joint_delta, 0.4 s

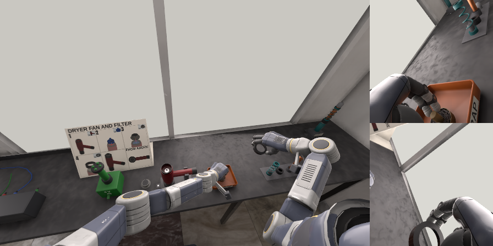R joints 55 27 -6 83 54 -91 -84, 475 -438 241, 35 -3 -94, 72 65 25, 52, tips 15 15 124, 24 82 126, 6 82 125, -10 43 56, -22 42 51. L joints -33 43 -65 29 -4 -13 56, 457 -271 38, 17 -21 -96, -60 75 -27, 16, tips 16 -31 125, 24 -62 125, 6 -62 126, -10 -41 61, -22 -40 55. Torso joints 706. Base. Camera 115 -14 811, 71 -10 -69, -14 -99 0

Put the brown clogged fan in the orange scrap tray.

R500500500501500500500485t502525495i498487499m501487497r500500500l500500500 L550505458582561448452501t499500500i499500500m500500499r500501504l501501504 B500500500
